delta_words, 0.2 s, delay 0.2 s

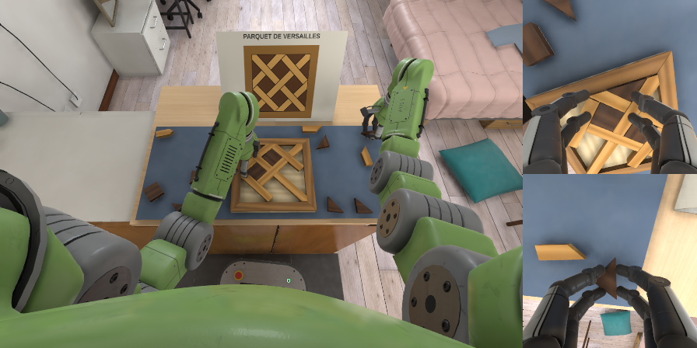R 392 704 501, 0 100 0, -17 0 99, 13, tips 19 -14 146, 18 15 146, -18 16 146, -18 -14 146. L -52 684 369, 0 100 0, 34 0 94, 57, tips 18 37 147, 18 -37 147, -18 -36 147, -18 36 147. Base. Head 5 64. Camera 755, 0 90 43, 100 0 0

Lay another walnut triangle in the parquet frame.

R left 81 up 23 near 13 tipnear 2 cw 3 close 13t500508497i500488496m500488496r500512495 L left 61 away 28 ccw 41 open 1t500500500i500500500m500499500r500501500
